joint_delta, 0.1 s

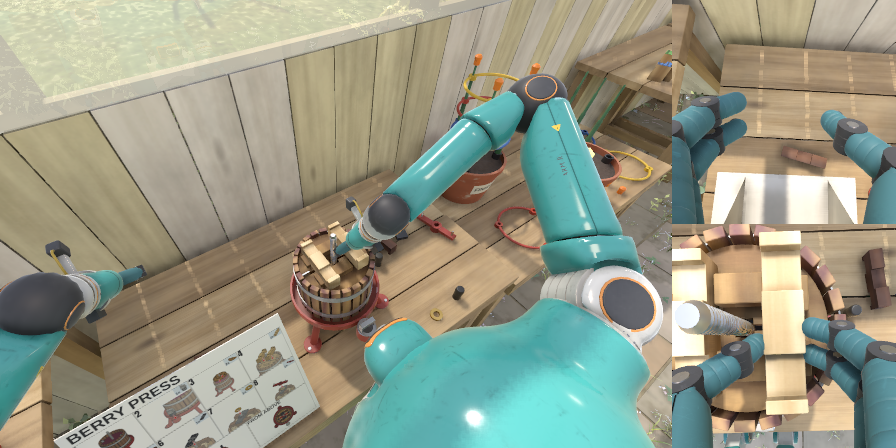R joints 121 56 -105 130 -108 66 13, 430 -105 290, 46 -1 -89, 1 -100 2, 25, tips 0 -21 144, 12 21 146, -12 21 146. L joints 81 98 -57 119 -101 64 -42, 517 358 413, 65 0 -76, 0 -100 0, 57, tips 0 37 145, 12 -36 146, -12 -37 147. Torso joints 476. Base. Camera 56 173 905, 56 -35 -75, -54 -84 -1

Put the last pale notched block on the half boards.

R496493500498495500505485t500523489i500481493m500480493 L500500500500500499500501t500500500i500500500m500500500
